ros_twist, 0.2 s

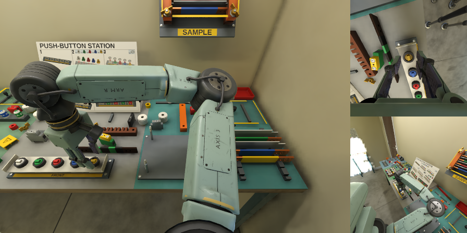R 373 362 79, 0 -1 -100, -99 -15 0, 38. Base. Camera 232 31 483, 67 27 -69, 38 -93 0

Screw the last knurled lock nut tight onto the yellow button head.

twist: {linear: {x: 0.000, y: 0.002, z: -0.034}, angular: {x: 0.03, y: 0.01, z: 0.57}}
gripper: {position: 0.038}
cmd_vel: {linear: {x: 0.000, y: 0.000}, angular: {z: 0.00}}
